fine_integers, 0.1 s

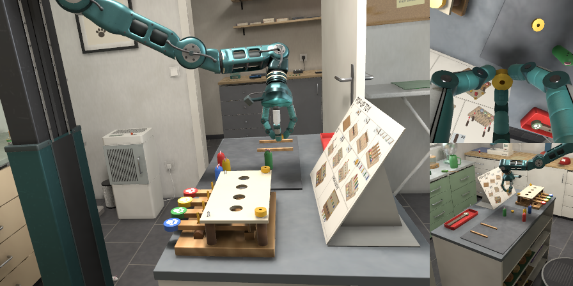R 599 93 170, 0 0 -100, 7 100 0, 20, tips 0 -17 152, 16 9 152, -17 10 152. Base. Camera 612 -959 466, -19 94 -28, 98 17 -10
59924,9339,17000,-1115,-31393,-63,1958,0,-1666,15164,1562,902,15187,-1695,978,15182,0,0,0

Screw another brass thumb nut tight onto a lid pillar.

59921,9342,17992,-1115,-31394,-64,475,0,-894,14814,452,254,14624,-556,314,14613,-4,0,5
